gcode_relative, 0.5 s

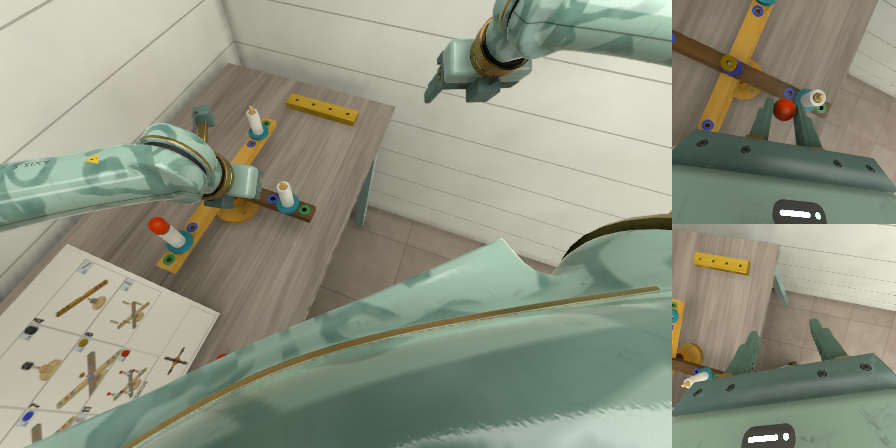R 412 -380 317, 47 -17 -86, -35 -94 -1, 68. L 447 10 213, 43 -27 -86, -54 -84 0, 28. Base. Camera 99 -25 638, 43 -18 -89, -39 -92 0

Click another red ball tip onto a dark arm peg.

T2 G91 G1 X-20.4 Y-35.7 Z6.1 A0.2 B-0.1 C-10.6 S0.0
